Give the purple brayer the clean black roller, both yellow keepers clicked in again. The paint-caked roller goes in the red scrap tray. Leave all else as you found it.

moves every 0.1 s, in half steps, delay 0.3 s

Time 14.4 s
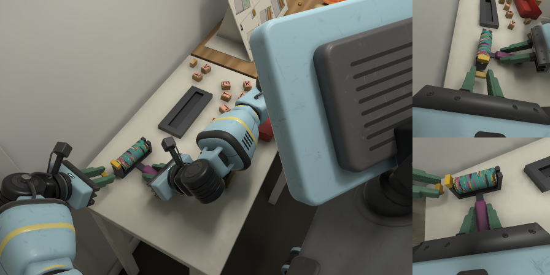C552 R472676355438563547561501579026e551638392 L450670347547563561579500439025e473617257

L500506500
hold
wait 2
L498502501500500500517
hold
hold
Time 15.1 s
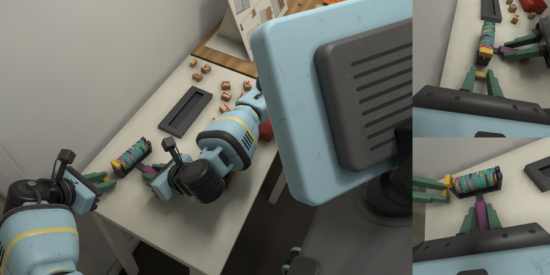C552 R472676355438563547561501579026e551638392 L450675347547563561579500439025e473620257

hold
L501490502
L501470502
L504456505
L508454512
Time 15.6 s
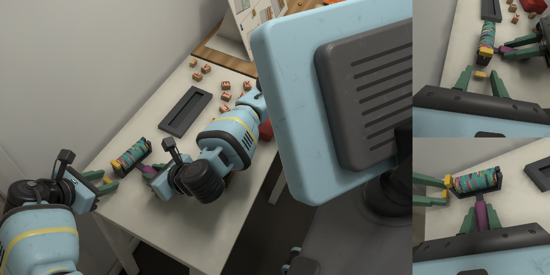C552 R472676355438563547561501579026e551638392 L450675347547564561579500439042e473620257

L512466519e505474511
L515484522
L515500522
L515504521
L511504515
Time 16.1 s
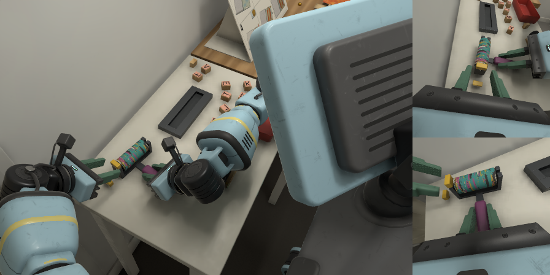C552 R472676355438563547561501579026e551638392 L452665350547564561579500439042e474614258

L504502507
hold
L498502501500500500460
L498502501500500500460
L500502500500500500465
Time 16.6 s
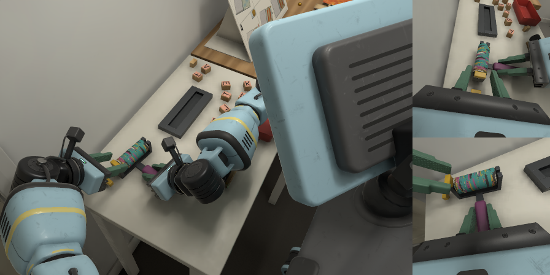C552 R472676355438563547561501579026e551638392 L455665354547564561579500439042e475614260

hold
hold
hold
L498492501
L500484500
L500480500
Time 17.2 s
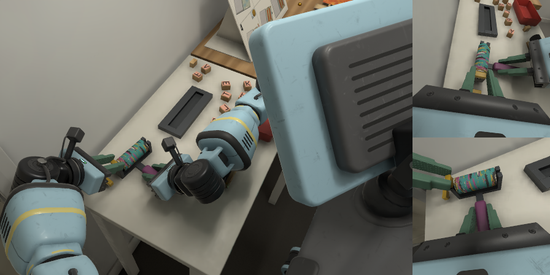C552 R472676355438563547561501579026e551638392 L455665354547564561580500439025e475614260

L500478500
L503468489
L509462474
L518468450499500498500
L526482435
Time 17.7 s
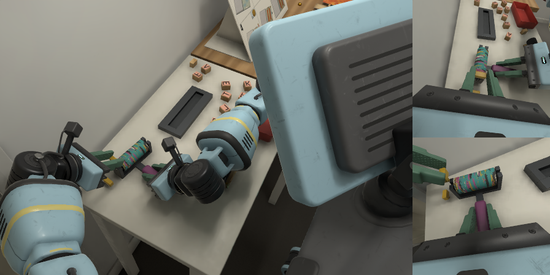C552 R472676355438563547561501579026e551638392 L456659353547564561579500439025e475610258

L522492443
L515496462
L509498481
L502500493
L499500498
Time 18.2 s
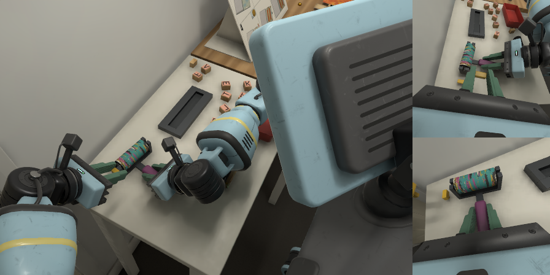C552 R472676355438563547561501579026e551638392 L461654341547563561580499440025e474604243

hold
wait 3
R501514502502500499531
hold
hold
hold
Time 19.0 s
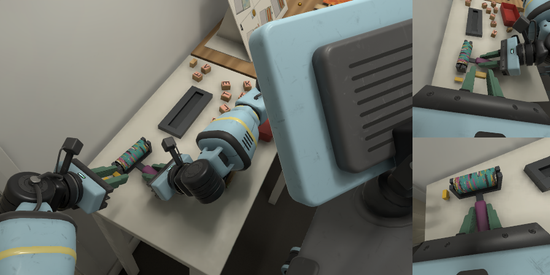C552 R472676355438563547561501579026e551638392 L462654339547563561579499439025e474603240

hold
hold
R495496497
R497470497
R496438499499496498500e499458504
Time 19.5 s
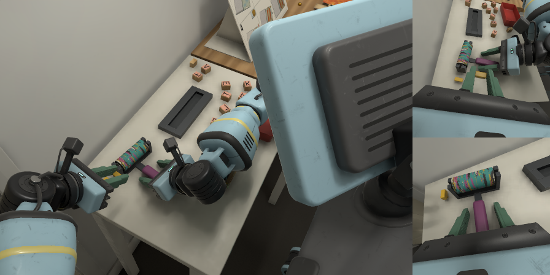C552 R473676355438562548561500579055e551638392 L462654339547564561579499439025e474603240

R497418503502490499500
R495428506504482499500
R492464507504474499500
R488488508506468500500 L500502500
R488496508506466500500
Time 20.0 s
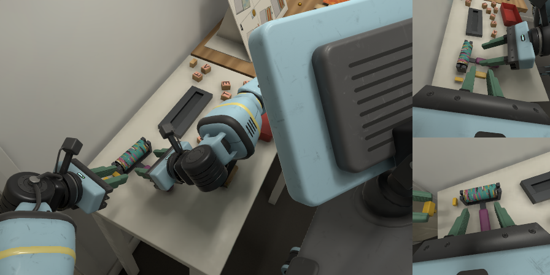C552 R472663355436562544556499583057e551631393 L461654339547563561579499439025e474603240

R488498508506464500500
R488500508506464500500
R488500510506466500500
R490500507506466500500e527492527
R492500507506466500500 Le497506499
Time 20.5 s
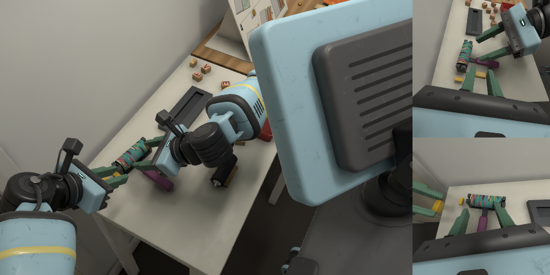C552 R468660358424561525525493596057e559628403 L462654339547563561579499439025e474603240

R490498507506466500500
R490502509506464498500
R492500507506464498500
R492500509506466498500
R492500507506466500500
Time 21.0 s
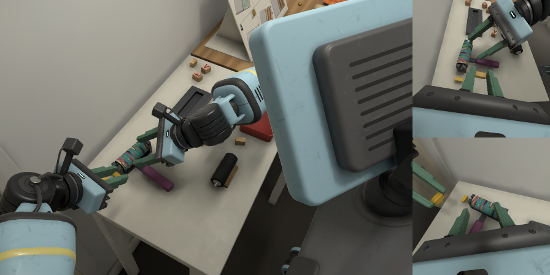C552 R466659359420560505497487599057e565627409 L461654339547564561579499439025e474604240

R492500507508466500500e514486510
R494500508508466500500e511482507
R494500508506464500500
R494500508506464498500
R494500508506464498500
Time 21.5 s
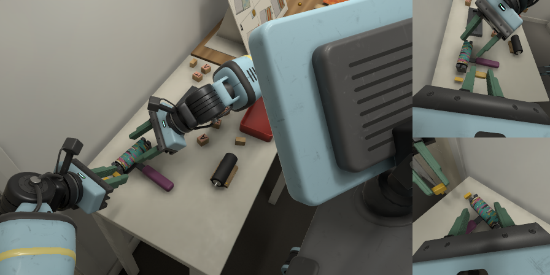C552 R464659362423561484465480592057e570625413 L461654339547564561579499439025e474604240

R494498506506464500500
R495500506506466500500
R496502508506466500500
R495500506506470500500
R497500505504478501500
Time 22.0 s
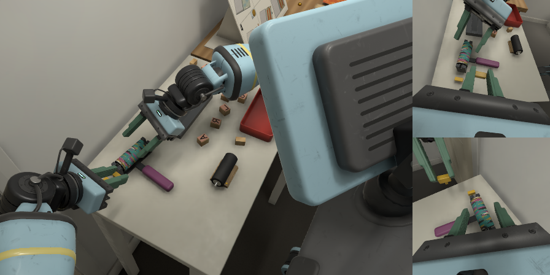C552 R462659364433564462436475572057e570626413 L462654339547564561579499439025e474604240

R499500503503486501500
hold
R500500500502498499500
hold
hold
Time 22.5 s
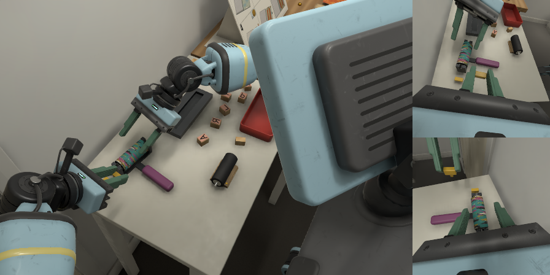C552 R461660366440565453424473559057e568630411 L462654339547564561579499439025e474604240

hold
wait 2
R495516491
R488530483
R491538484497502499500
R496534495
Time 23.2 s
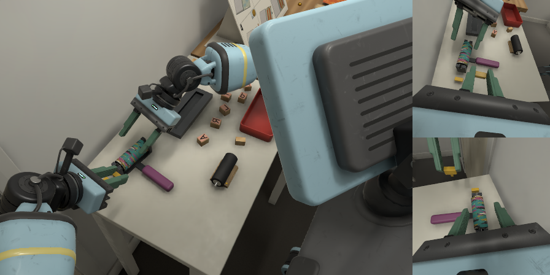C552 R461660365441565453424473559057e568629411 L462654339547563561579499439025e474604240

R500534500500500500500
R500528500
R499518498
hold
hold
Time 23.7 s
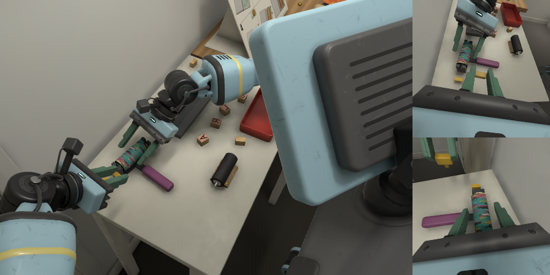C552 R460670363441565453424473559057e566635410 L462654339547564561579499439025e474604240

R501500502500500500460
R501500502500500500460
R500500500500500500460
R500500500500500500462
hold
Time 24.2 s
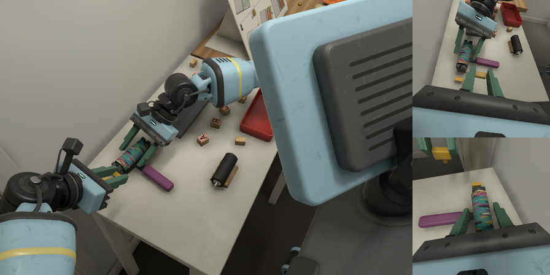C552 R460671363441565453424473559038e566635410 L462654339547563561579499439025e474604240

hold
R500486500e501486502
R500470500e496476501
R500452500
R507442502
R532446515499498498500
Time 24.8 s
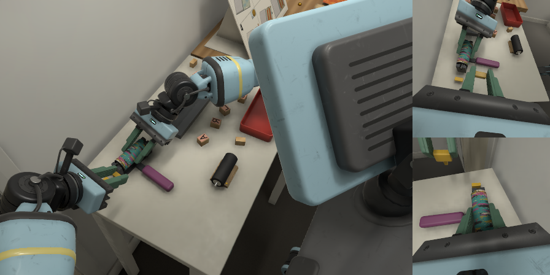C552 R460669363441565453424473559035e566634410 L461654339547564561579499439025e474604240

R561462529496496495500
R581482540496494495500
R591494543496494495500
R593502543496494493500
R593502545496492493500
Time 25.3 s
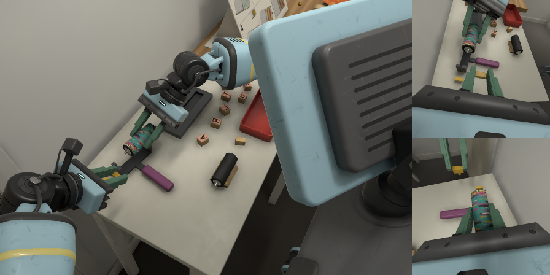C552 R469656367443566451422476558035e572628414 L461654339547563561579499439025e474604240

R593504543496492493500e583504533
R593504543496494493500e582500527
R593502545496494493500e587504523
R595502544496494493500e585506518
R593504543496492493500e581504513
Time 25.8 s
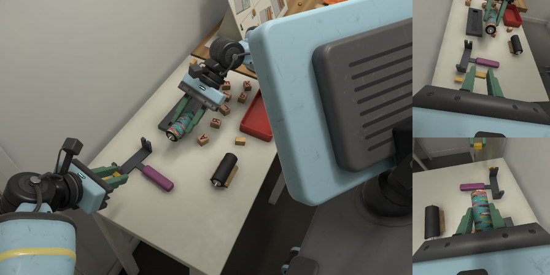C552 R494657379449567446418482555035e594629425 L462654339547563561579499439025e474604240

R593502543496492493500
R593502545495494491500
R593502545496494493500
R593504545496492493500
R593502545496492493500
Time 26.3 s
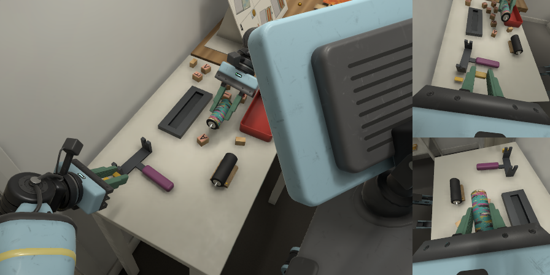C552 R520657390456568441414489551035e617630430 L461654339547563561579499439025e474604240

R593502545496494493500
R588502542496494493500
R571502533496494495500
R546502521497496497500
R525502513
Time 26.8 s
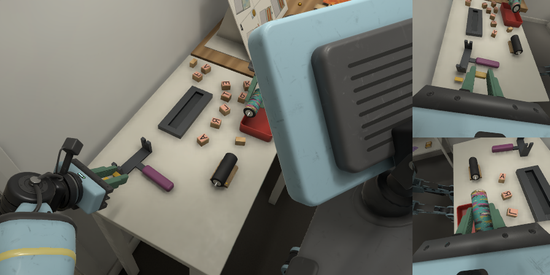C552 R545658402464568437411496546035e638630428 L462654339547563561579499439025e474604240

R510500505
hold
hold
R501500502
hold
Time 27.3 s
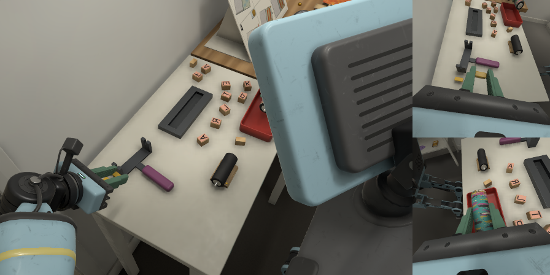C552 R554658406467568435410499544035e647629425 L461654339547563561579499439025e474604240

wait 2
R499526503
R497554505499502498500
R499562503
R501558502
R500546500
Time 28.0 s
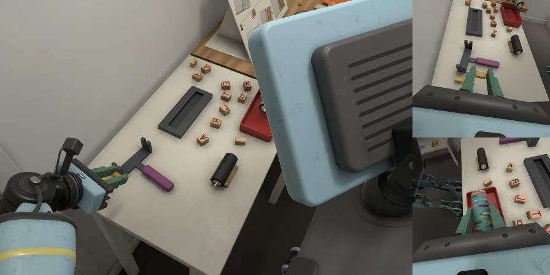C552 R554660406467568435410499544035e647630425 L462654339547563561579499439025e474604240

R500530500e498500501
R500516500e498496501
R500504500501500502512
hold
hold
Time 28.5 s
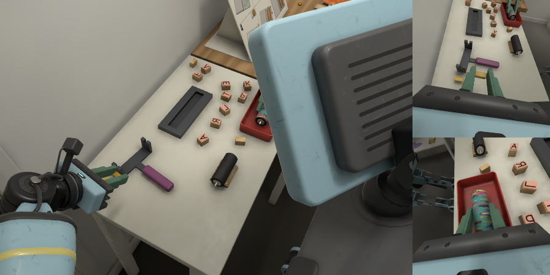C552 R554674407467568435411500545035e647632425 L462654339547564561579499439025e474604240

hold
hold
hold
R500472500
R497440499
R492420488
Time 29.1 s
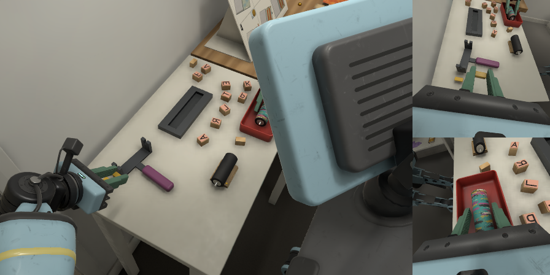C552 R554675407467568435411499545047e647632425 L462654339547563561579499439025e474604240

R482418470500500500508
R463448442
R448484420
R443504409499502498500e445500513
R443510409e441496512
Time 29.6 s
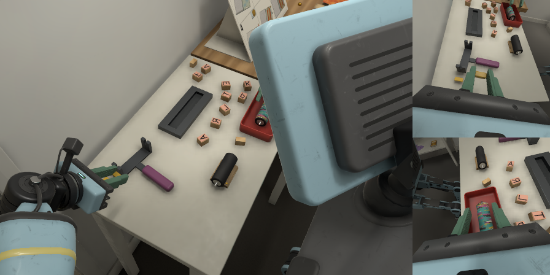C552 R552659404466568435411499545052e646629426 L462654339547563561579499439025e474604240

R443510409
R443510409501502502500
R443508409
R446508414500502500500
R458508431
